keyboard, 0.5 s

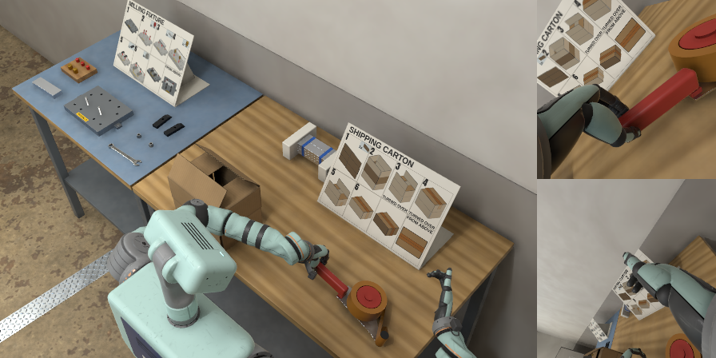R 317 1326 887, -67 -29 68, 65 21 73, 0, tips 54 80 67, 20 67 88, 4 71 93. L 73 1562 1093, -1 100 0, -71 0 -70, 16, tips 12 -26 104, 15 -54 105, 4 -54 105. Base. Camera 1643, -4 73 68, 100 5 0

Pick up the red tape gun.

L> d63 r86 s12 e10 x15 index 1 2 -1
